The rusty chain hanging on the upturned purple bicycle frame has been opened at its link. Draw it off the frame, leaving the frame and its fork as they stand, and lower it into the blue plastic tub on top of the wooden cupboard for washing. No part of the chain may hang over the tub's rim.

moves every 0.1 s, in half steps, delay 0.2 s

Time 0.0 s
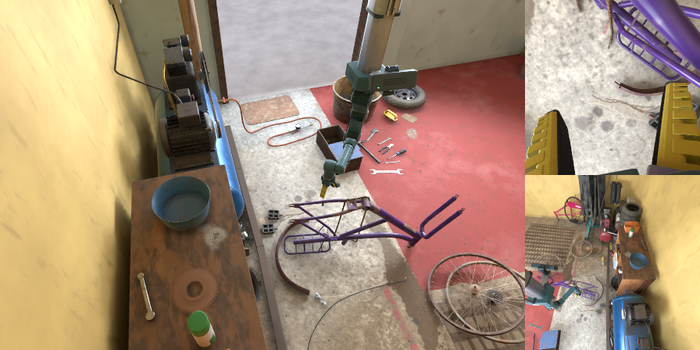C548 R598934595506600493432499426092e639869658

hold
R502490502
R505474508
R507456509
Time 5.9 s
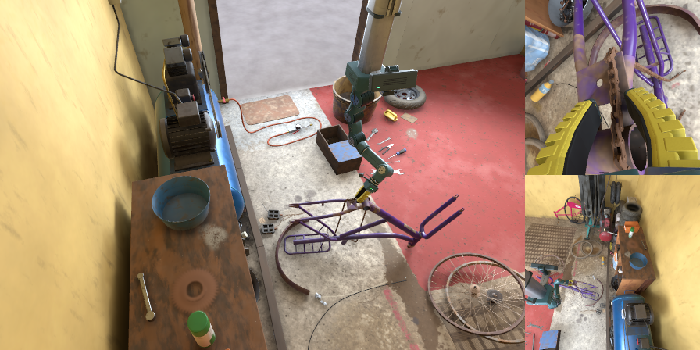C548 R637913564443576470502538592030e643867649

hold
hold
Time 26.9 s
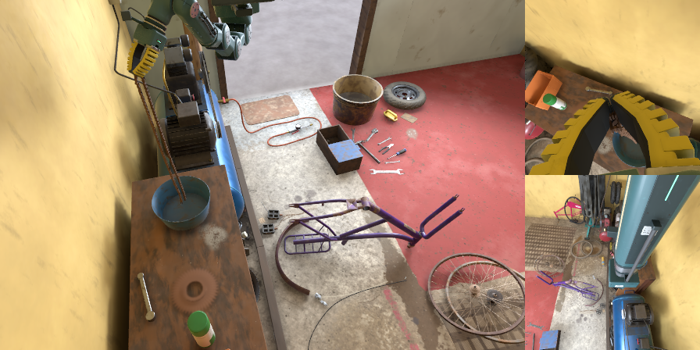C548 R405636470454568443423501564001e456649548

R498602498502500498500
R498608500504500498500
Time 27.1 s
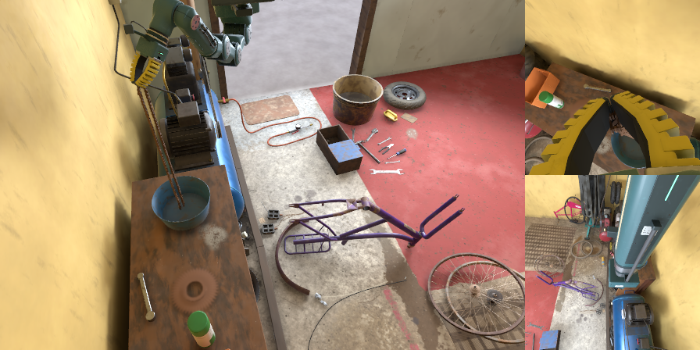C548 R404646469454569444423501564001e455659547

R498606500
R500606500504500498500
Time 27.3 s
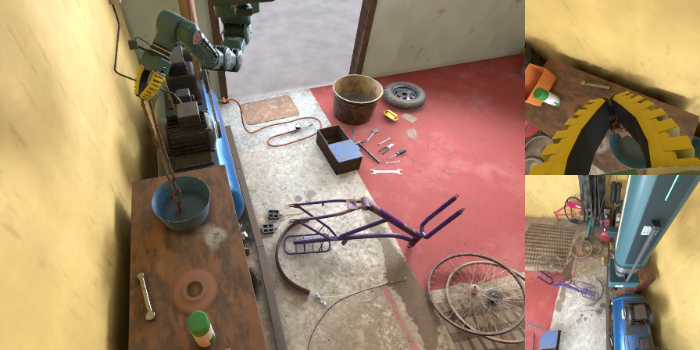C548 R404658469455570444423501563001e455670547

R500606500
R500606500504500498500
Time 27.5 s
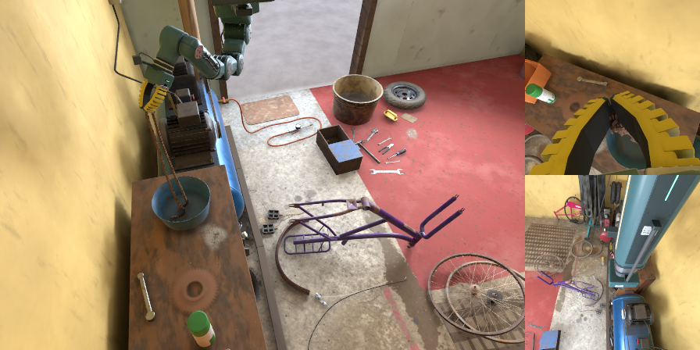C548 R404669469456571445423501563001e455680549

R500608500
R500606500502500498500
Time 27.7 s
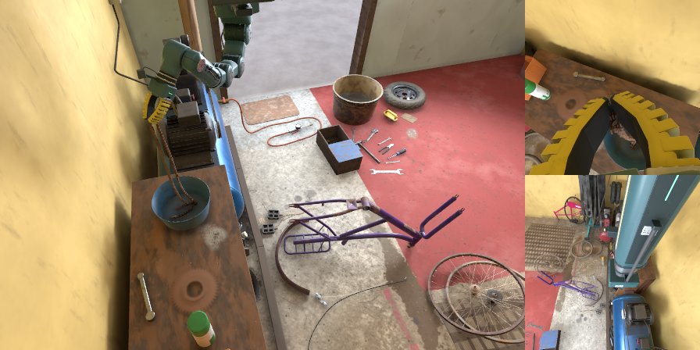C548 R404681470456572446423501563001e455689550

R500608500504502498500
R500606500
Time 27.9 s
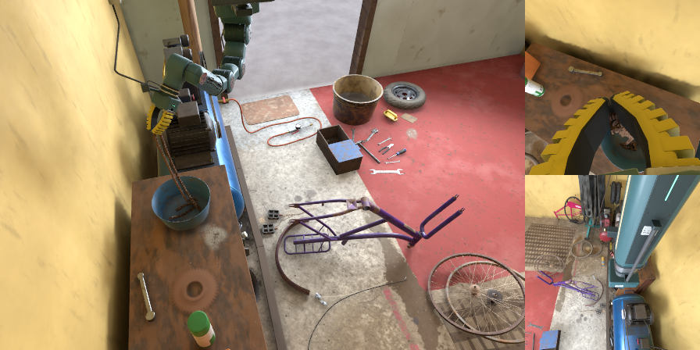C548 R404693470457572446423501563001e456697553

R502606500502500498500
R500608500
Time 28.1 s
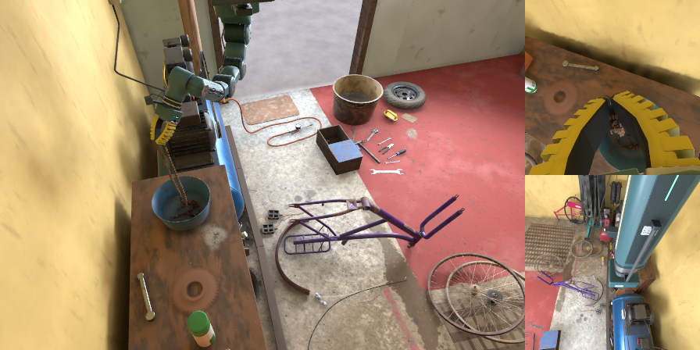C548 R404705469456573448423500564001e456704555

R500606500502500498500
R500606500504500498500
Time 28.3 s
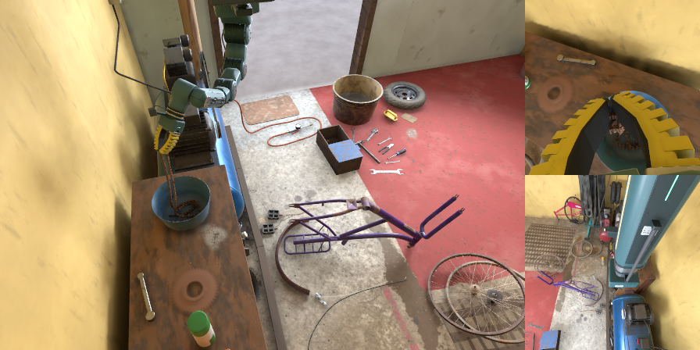C548 R404717469457574448423501564001e457710558

R500606500
R500608500
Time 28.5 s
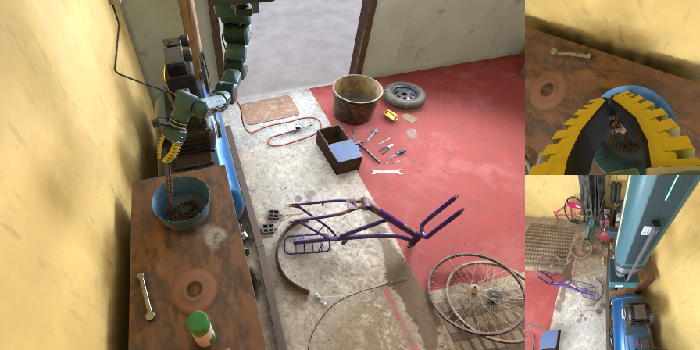C548 R404728469458575449423500564001e457715561

R502608502502500498500
R502606502
